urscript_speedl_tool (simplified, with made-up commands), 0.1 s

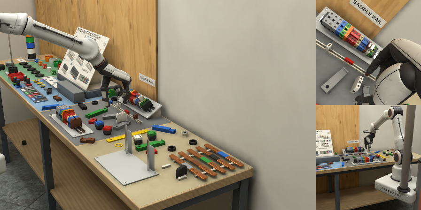R -186 649 1817, -1 100 -1, 85 1 53, 41, tips 21 23 177, 21 109 178, 9 62 105, -14 56 92, -30 56 84. Base. Camera 1532, 0 34 94, 100 0 0

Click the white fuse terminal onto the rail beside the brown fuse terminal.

speedl(in_tool([0.001, 0.036, 0.047, 0.00, 0.00, 0.00]), a=5)
rq_move(179)
set_thumb([0.000, 0.000, 0.000])
set_index([0.000, 0.000, 0.000])
set_middle([0.000, 0.000, 0.000])
set_ring([0.000, 0.000, 0.000])
set_little([0.000, 0.000, 0.000])
set_base([0.000, 0.000, 0.00])
